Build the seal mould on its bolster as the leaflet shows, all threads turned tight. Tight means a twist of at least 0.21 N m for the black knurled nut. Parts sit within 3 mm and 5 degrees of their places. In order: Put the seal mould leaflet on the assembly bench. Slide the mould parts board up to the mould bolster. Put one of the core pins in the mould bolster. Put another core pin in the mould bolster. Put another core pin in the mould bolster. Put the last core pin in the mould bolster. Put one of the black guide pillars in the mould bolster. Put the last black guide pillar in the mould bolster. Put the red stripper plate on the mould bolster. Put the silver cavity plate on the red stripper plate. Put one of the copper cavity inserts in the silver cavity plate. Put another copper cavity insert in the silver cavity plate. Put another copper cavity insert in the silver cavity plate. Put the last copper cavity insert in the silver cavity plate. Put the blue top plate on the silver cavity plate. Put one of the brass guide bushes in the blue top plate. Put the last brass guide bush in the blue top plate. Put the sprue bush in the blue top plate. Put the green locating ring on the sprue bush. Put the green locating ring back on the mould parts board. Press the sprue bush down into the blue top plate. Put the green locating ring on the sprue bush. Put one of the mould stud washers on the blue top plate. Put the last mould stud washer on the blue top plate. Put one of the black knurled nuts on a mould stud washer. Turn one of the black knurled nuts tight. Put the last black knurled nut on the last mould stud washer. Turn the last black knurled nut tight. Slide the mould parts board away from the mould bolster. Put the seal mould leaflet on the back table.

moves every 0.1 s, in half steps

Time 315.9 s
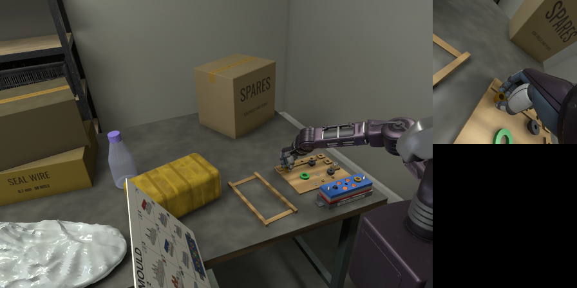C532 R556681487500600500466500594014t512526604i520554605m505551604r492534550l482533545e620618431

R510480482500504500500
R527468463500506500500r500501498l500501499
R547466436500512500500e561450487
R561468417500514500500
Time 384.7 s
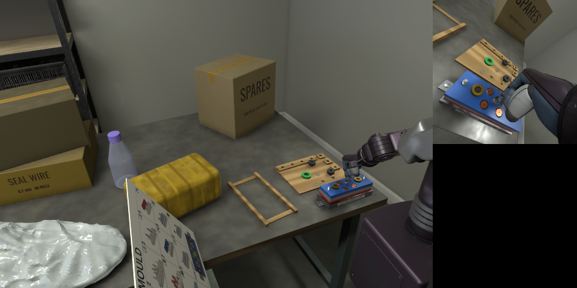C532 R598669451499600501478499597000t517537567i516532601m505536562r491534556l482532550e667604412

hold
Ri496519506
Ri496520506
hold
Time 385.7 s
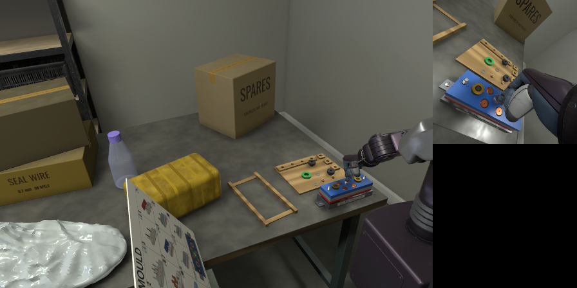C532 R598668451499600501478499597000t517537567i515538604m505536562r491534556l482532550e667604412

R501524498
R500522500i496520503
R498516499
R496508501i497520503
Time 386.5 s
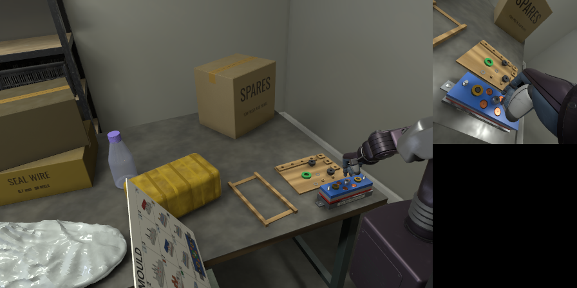C532 R598666450500600500478500598000t517537567i512556608m505536562r491534556l482532550e667603411

R498482499i502488498
R498490499i501491498
hold
Ri501495499
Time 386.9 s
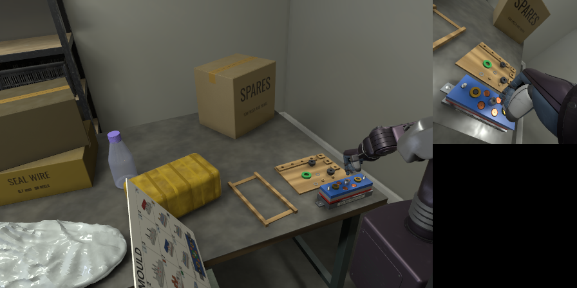C532 R598663450500600500478500598000t517537567i514544606m505536562r491534556l482532550e667602411

R498500499
hold
hold
hold
hold
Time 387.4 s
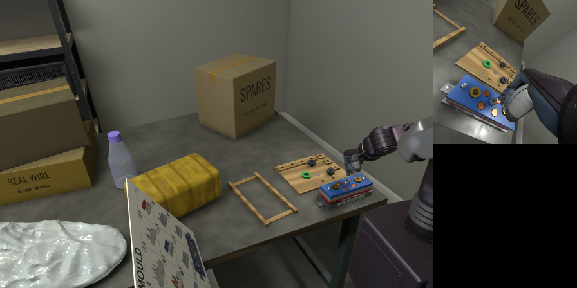C532 R598663450500600500478500598000t517537567i515539604m505536562r491534556l482532550e667602411

R499514497
R499528497
R499528497
R498520499
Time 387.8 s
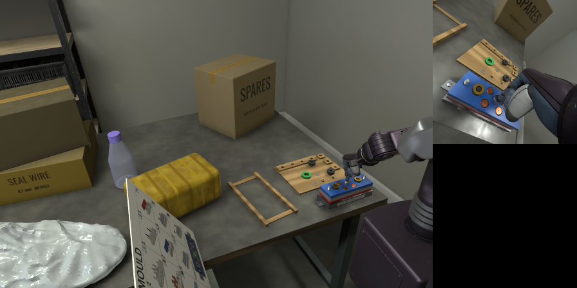C532 R598668450500600500478500598000t517537567i515539604m505536562r491534556l482532550e667604412

R498514499
R501514498
R501516496
R501520496
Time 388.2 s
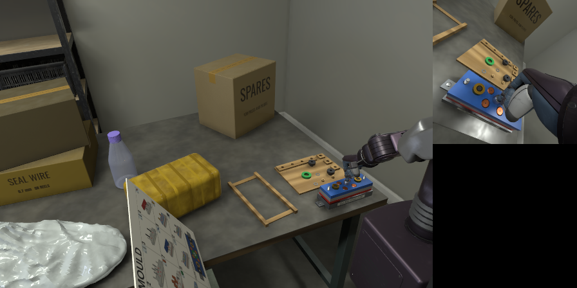C532 R598668450500600501478499598000t517537567i515538604m505536562r491534556l482532550e667605412

R503526497
R503530497
R504530495i499505502
R504530493
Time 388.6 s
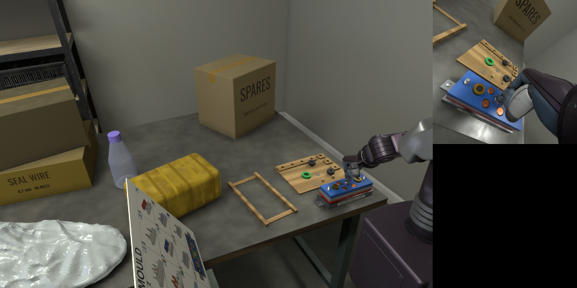C532 R598669450499600502478498597000t517537568i515537603m505536562r491534556l482532550e667606412

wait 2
Ri499506502
Ri498507502
hold
Ri498507502
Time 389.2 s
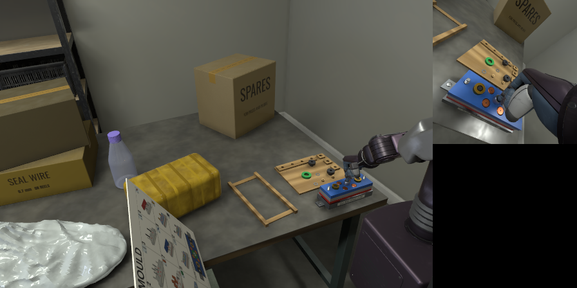C532 R598669450499600502478498597000t517537567i515538604m505536562r491534556l482532550e668606412

hold
R503524497
R501512498
R497498501i498507502
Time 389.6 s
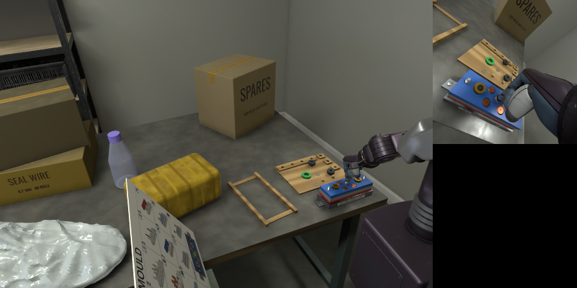C532 R598668450500600501478499597000t517537567i515539604m505536562r491534556l482532550e668606412

R494482504i498508502
R492470506
R490466505i500499500
R491472503i500497499
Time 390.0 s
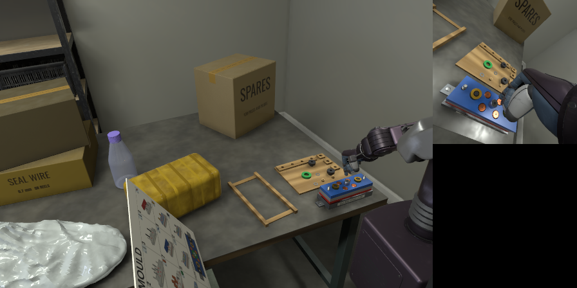C532 R597663451500600500478500598000t517537567i514542605m505536562r491534556l482532550e666603412

R495484503
R497494501
hold
R498498499
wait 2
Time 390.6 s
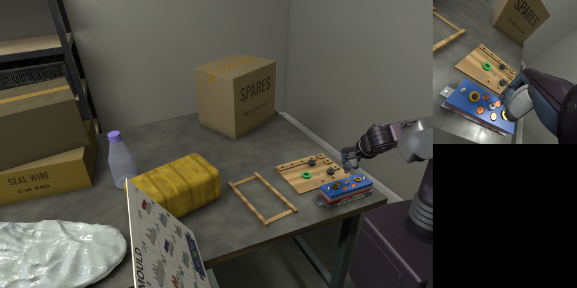C532 R596661452500600500478500598000t517537567i514540605m505536562r491534556l482532550e666602412

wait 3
Rt500500502i500502501m500500501
Rt499498515i499514503m499501510
Rt498484532i500532503m499508527
Rt496465534i503537501m499532539
Rt496456520i505532498m501550531
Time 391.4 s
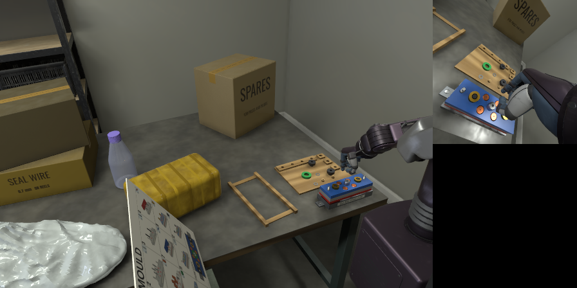C532 R596662452500600500478500598020t515523598i514567608m504545591r491534556l482532550e666602412

Ri504522496m501540515
Rt499483498i503512497m501525502
Ri502506498
hold
